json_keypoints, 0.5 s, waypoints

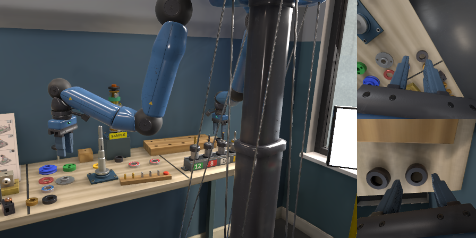R 509 -475 55, 0 0 -100, 100 -6 0, 58. L 352 490 190, 0 -1 -100, -59 81 0, 30. Base. Camera -647 768 548, 76 -60 -24, -62 -79 2
{"right": {"points": [509.3, -474.8, 174.9, 469.9, -472.2, 55.1, 547.6, -477.2, 54.8]}, "left": {"points": [351.9, 490.5, 309.8, 336.9, 510.2, 189.7, 366.7, 469.6, 189.9]}, "base": [0.0, 0.0, 0.000]}

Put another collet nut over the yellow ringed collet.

{"right": {"points": [510.4, -473.7, 143.9, 471.1, -472.7, 24.1, 548.8, -474.8, 23.8]}, "left": {"points": [351.6, 491.0, 309.7, 336.6, 510.6, 189.6, 366.4, 470.0, 189.8]}, "base": [0.0, -0.1, 0.000]}
